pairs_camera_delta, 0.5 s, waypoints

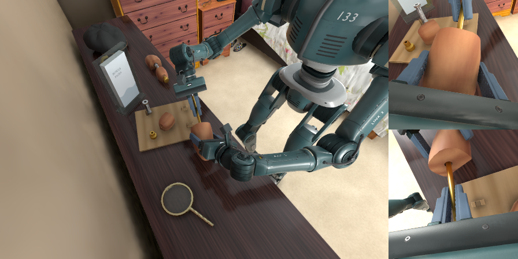R 11 -63 711, 28 91 30, -96 27 5, 9. L 31 24 681, -47 -37 80, 87 -3 50, 75. Camera 1520, -5 -59 -81

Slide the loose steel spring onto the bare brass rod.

R: position x=-1 y=-3 z=+1 grip=+14 | L: position x=+1 y=+3 z=-2 rotation rx=+0.1 ry=-0.1 rz=-0.2 grip=-12
